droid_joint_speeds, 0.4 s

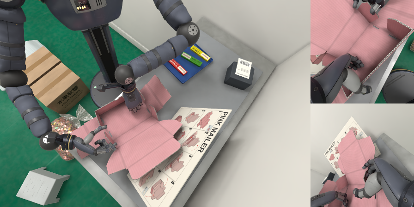R joints 22 34 -27 76 118 -48 3, 567 -141 946, -15 97 -18, 98 14 -11, 47, tips 15 4 123, 15 89 124, 6 43 75, -10 40 66, -21 39 60. L joints 65 20 -90 102 53 -86 79, 427 3 888, -41 6 -91, -91 7 41, 65, tips 15 -1 124, 20 -80 125, 4 -84 125, -12 -83 122, -28 -85 109. Torso joints 768. Camera 716 -47 1617, -28 21 -94, 44 90 7

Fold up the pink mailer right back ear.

[-0.23, 0.14, 0.03, 0.29, 0.06, 0.11, 0.00, 0.50, 0.000, 0.000, 0.000, 0.000, 0.000, 0.000, 0.000, 0.000, 0.000, 0.000, 0.000, 0.000, 0.000, 0.000, 0.000, 0.00, 0.00, 0.00, 0.00, 0.00, 0.00, 0.00, 0.27, 0.000, 0.000, 0.000, 0.000, 0.000, 0.000, 0.000, 0.000, 0.000, 0.000, 0.000, 0.000, 0.000, 0.000, 0.000, 0.000]
